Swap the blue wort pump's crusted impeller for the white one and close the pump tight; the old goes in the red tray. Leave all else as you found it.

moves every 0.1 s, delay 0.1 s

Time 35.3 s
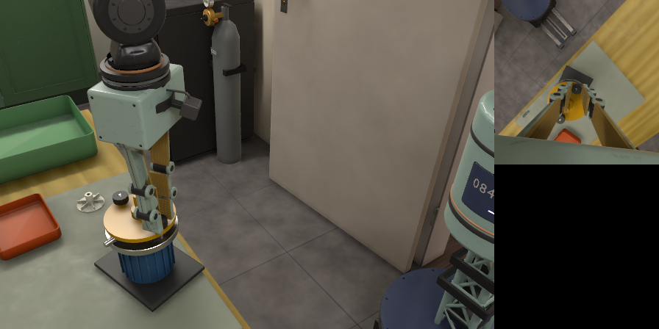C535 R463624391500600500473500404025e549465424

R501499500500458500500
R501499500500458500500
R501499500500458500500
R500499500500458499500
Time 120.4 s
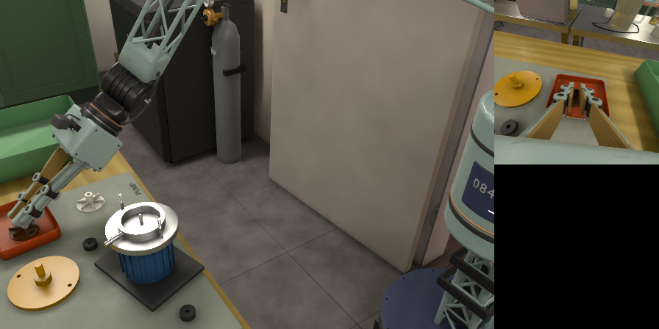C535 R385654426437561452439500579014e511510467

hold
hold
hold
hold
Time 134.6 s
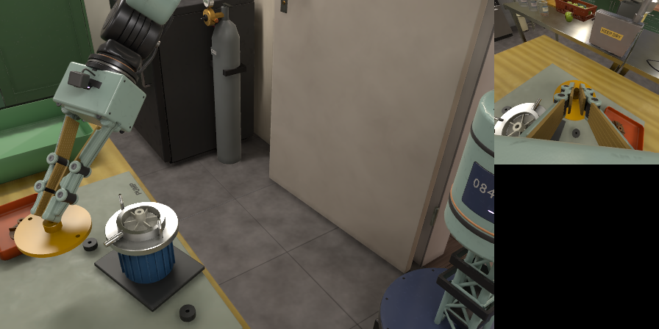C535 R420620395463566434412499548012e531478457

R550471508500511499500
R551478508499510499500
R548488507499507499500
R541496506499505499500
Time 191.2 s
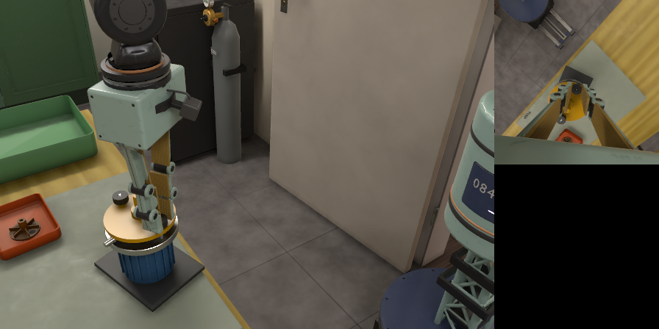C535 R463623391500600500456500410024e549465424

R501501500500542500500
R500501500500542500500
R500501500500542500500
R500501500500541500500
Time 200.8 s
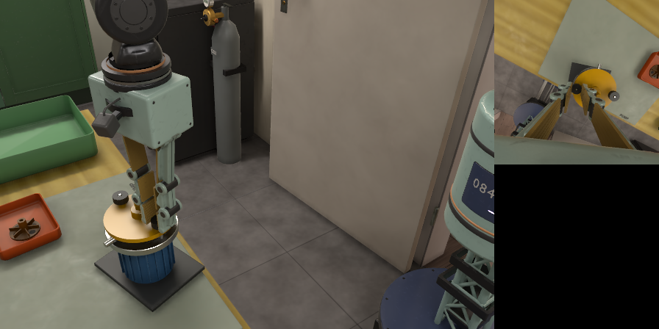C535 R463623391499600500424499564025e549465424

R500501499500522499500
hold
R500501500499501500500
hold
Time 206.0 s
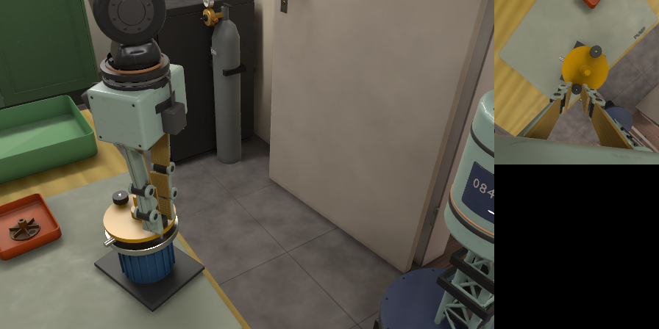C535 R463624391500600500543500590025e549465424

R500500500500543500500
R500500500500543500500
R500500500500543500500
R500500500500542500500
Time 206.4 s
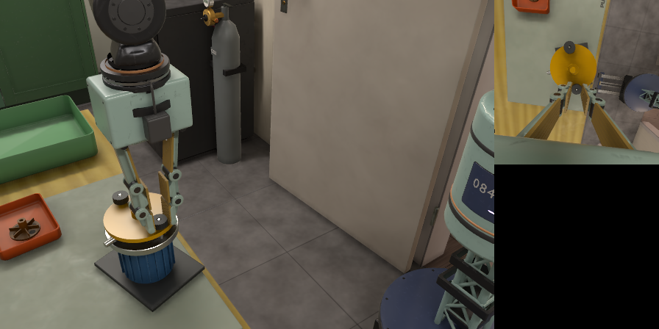C535 R463624391500600500587500549025e549465425

R500500500500543500500
R500500500500543500500
R500500500500542500500
R500500500500542500500
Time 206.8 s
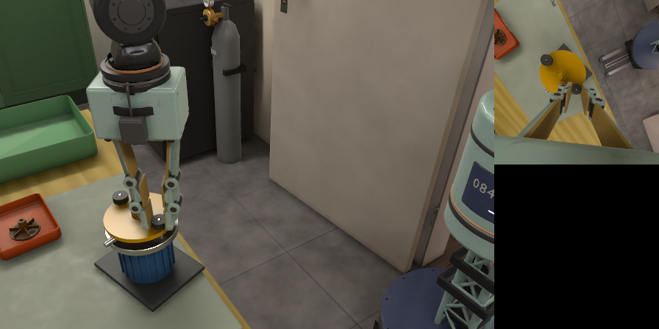C535 R463624391500600500599500489025e549465425

R500500500500543500500
R500500500500543500500
R500500500500543500500
R500500500500542500500
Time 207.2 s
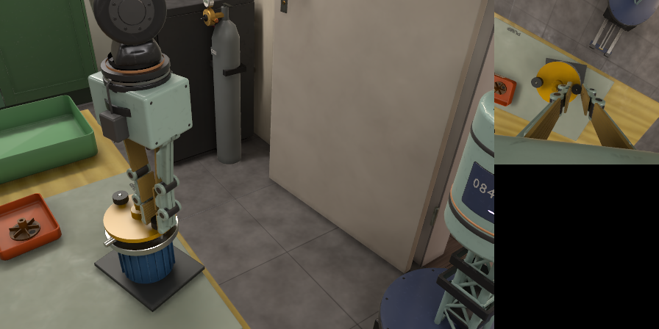C535 R463624391500600500575500433025e549465425

R500500500500542500500
R500500500500543500500
R500500500500543500500
R500500500500543500500
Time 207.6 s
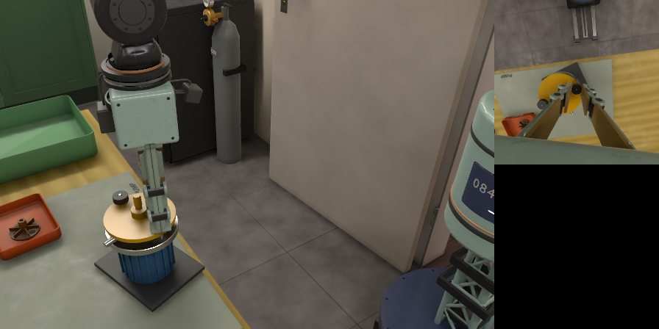C535 R463624391500600500522500402025e549465425

R500500500500543500500
R500500500500542500500
R500500500500542500500
R500500500500543500500
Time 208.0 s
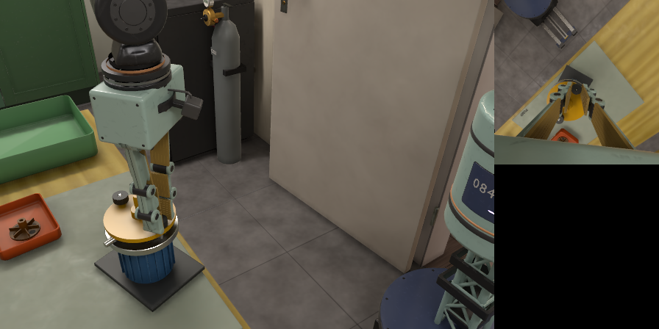C535 R463624391500600500462500408025e549465425

R500500500500543500500
R500500500500542500500
R500500500500542500500
R500500500500543499500
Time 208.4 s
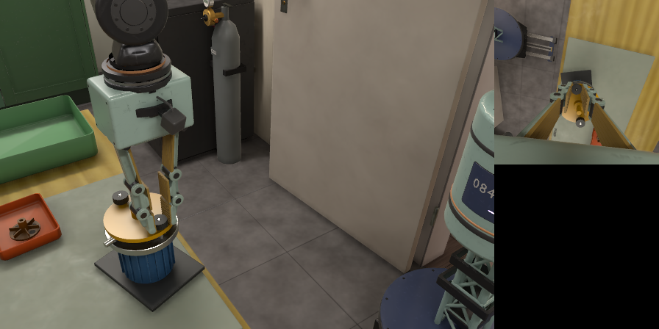C535 R463624391499600500415500447025e549465425

R500500500500543499500
R500500500500543500500
R500500500500543499500
R500500500499543499500
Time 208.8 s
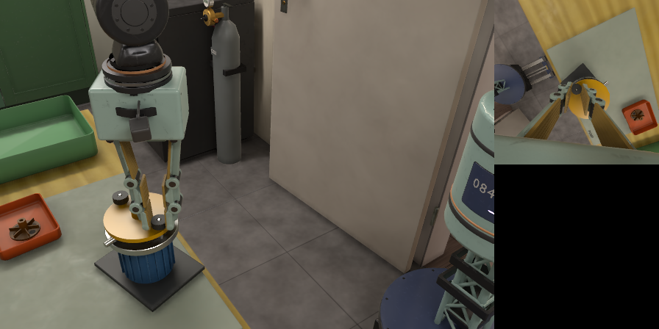C535 R463624391499600500400499506025e549465424

R500500500499542500500
R500500500499542500500
R500500500500542499500
R500500500500539499500
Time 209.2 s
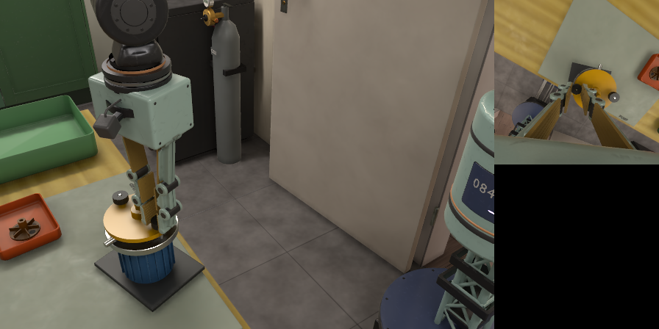C535 R463624391500600500422499563025e549465424

R500500500499524500500
R500500500499509500500
hold
hold
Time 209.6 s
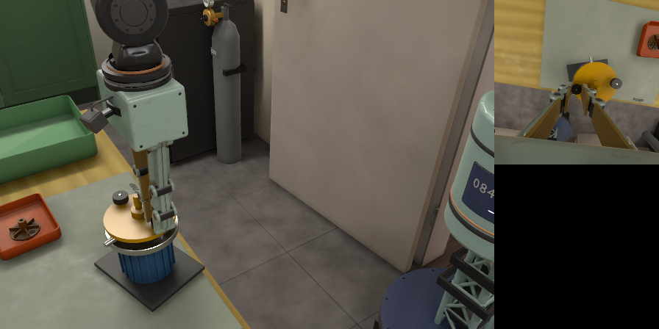C535 R463624391500600500444500583025e549465424

R500500500500500500510
R500500500500500500507
hold
hold
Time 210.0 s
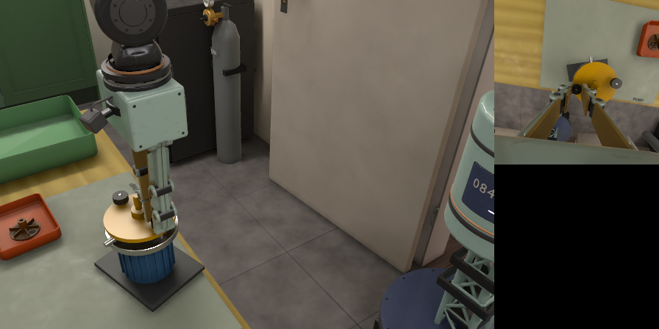C535 R463624391500600500444500583029e549465424

R500500499500496500500
R500500500500481500500
R500500500500465500500
R500500500500457500500
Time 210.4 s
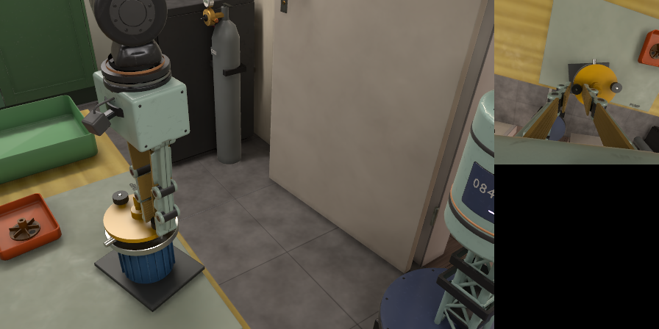C535 R463624391500600500430500571032e549465424

R500500500500457500500
R500500500500457500500
R500500500500457500500
R500500500500457500500
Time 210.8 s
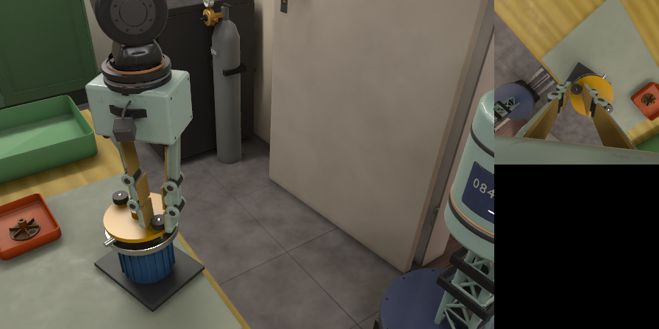C535 R463624391500600500401500517032e549465424

R500500500500457500500
R500500500500457500500
R500500500500457500500
R500500500500457500500
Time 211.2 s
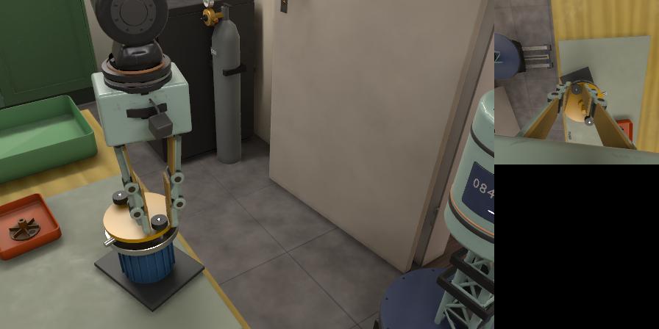C535 R463624391500600500410500456032e549465424

R500500500500456500500
R500500500500457500500
R500500500500457500500
R500500500500457500500
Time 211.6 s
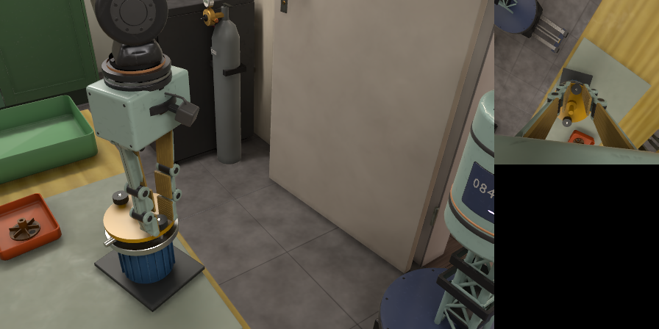C535 R463624391500600500453499412032e549465425

R500500500501457500500
R500500500501457500500
R500500500500457500500
R500500500500457500500
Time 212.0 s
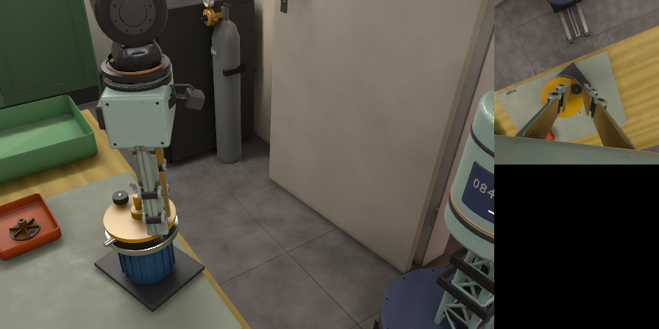C535 R463624391500600500514500401032e549465424

R500500500500457500500
R500500500500457500500
R500500501500457500500
R500500500500457500500
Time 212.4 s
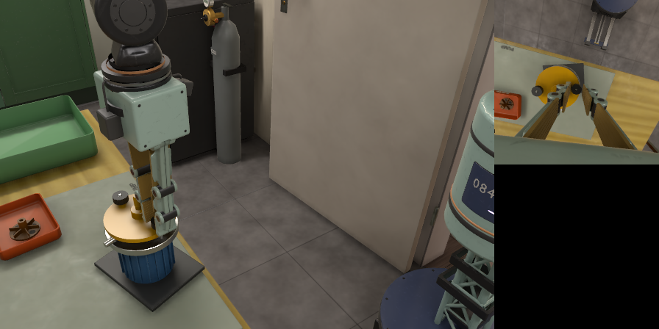C535 R463624391500600500569500428032e549465424

R500500499500457500500
R500500500500457500500
R500500500500457500500
R500500500500457500500
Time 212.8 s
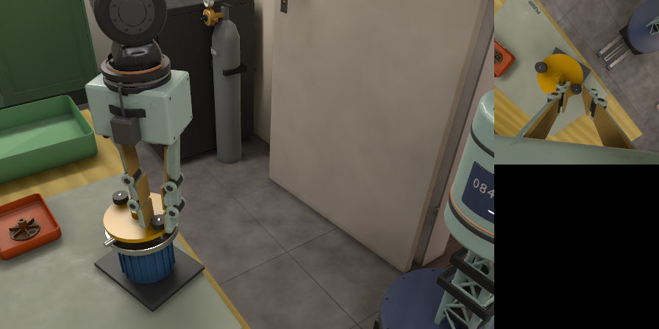C535 R463624391500600500598500482032e549465424

R500500500500457500500
R500500500500457500500
R500500500500456500500
R500500500500457500500
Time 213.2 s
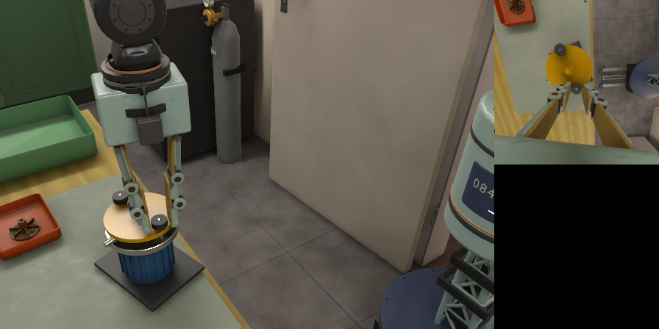C535 R463624391500600500590500543032e549465424

R500500500500457500500
R500500500500457500500
R500500500500457500500
R500500500500461500485
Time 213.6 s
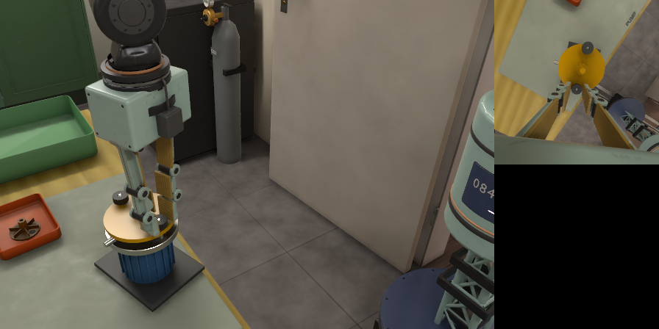C535 R463624391500600500548500588032e549465424

R500500500500477500500
hold
R500500500500502500500
R500500500500509500500
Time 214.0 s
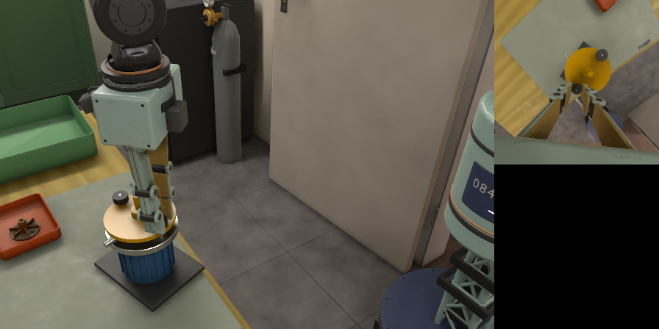C535 R463624391500600500521500598025e549465424

R500500500500523500500
R500500500500536500500
R500500500500542500500
R500500500500542500500
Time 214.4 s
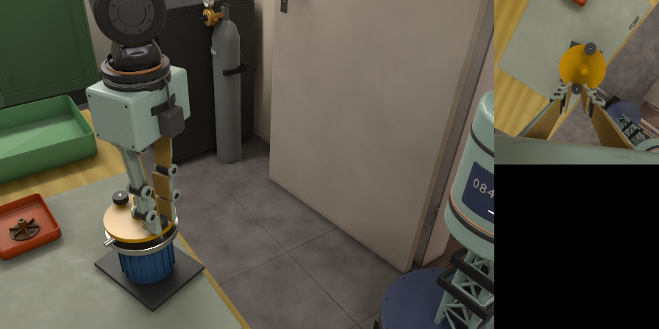C535 R463624391500600500556500583025e549465424

R500500500500542500500
R500500500500543500500
R500500500500543500500
R500500500500543500500
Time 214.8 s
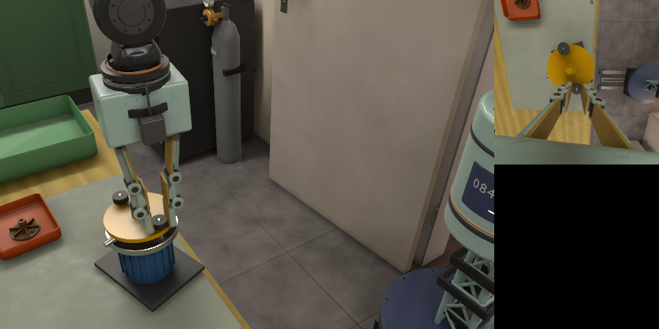C535 R463624391500600500593500536025e549465424

R500500500500542500500
R500500500500543500500
R500500500500543500500
R500500500500543500500
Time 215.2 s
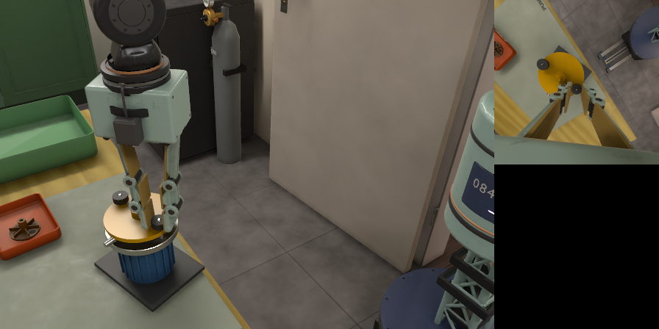C535 R463624391500600500597500475025e549465425

R500500500500542500500
R500500500500542500500
R500500500500543500500
R501500500500543500500
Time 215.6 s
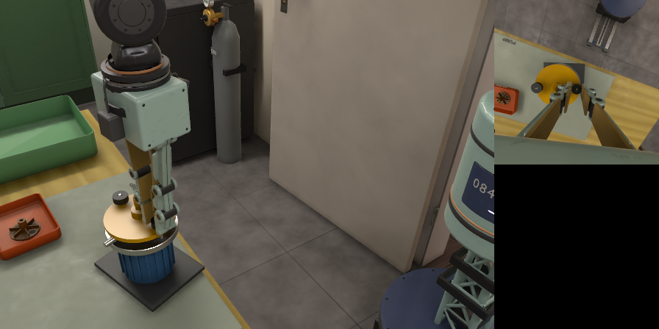C535 R463624391500600500565500424025e549465425

R501500500500543500500
R501500500500542500500
R501500500500542500500
R501500500500542500500
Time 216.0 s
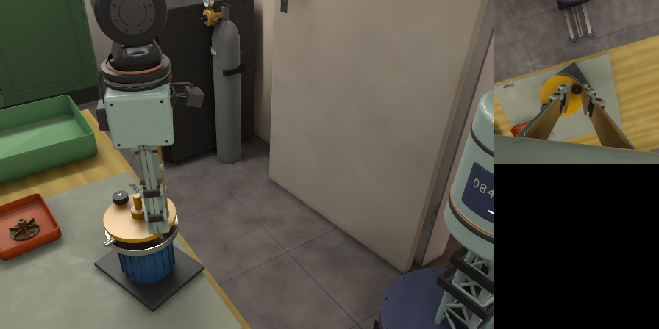C535 R463624391500600500508500400025e549465425

R501500500500543500500
R501500500500543499500
R501500499500542499500
R501500499500542500500
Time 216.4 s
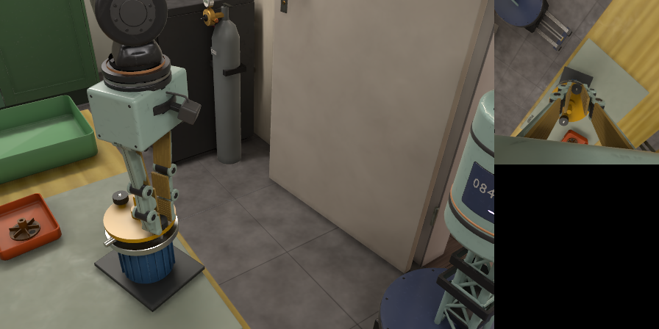C535 R463624391500600500449500414025e549465425

R501500499500542500500
R500500499500543499500
R500500499500543499500
R500500499500543500500
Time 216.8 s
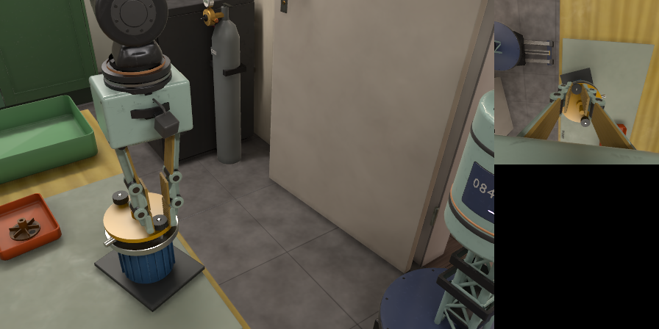C535 R463624391500600500408500460025e549465424

R500500499499542500500
R500500499499543499500
R500500499499543500500
R500500499500542500500
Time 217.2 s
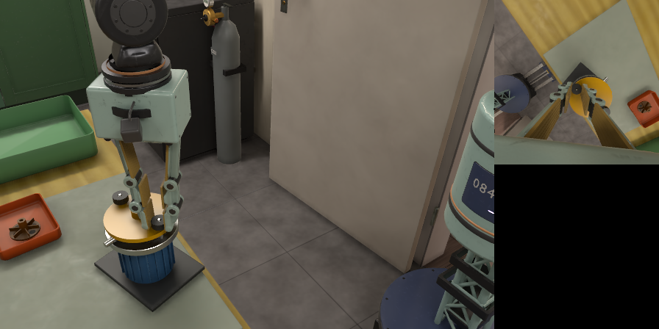C535 R463624391500600500402500521025e549465424

R500500499499542500500
R500500499499543500500
R500500499499540500500
R500500499500526500500
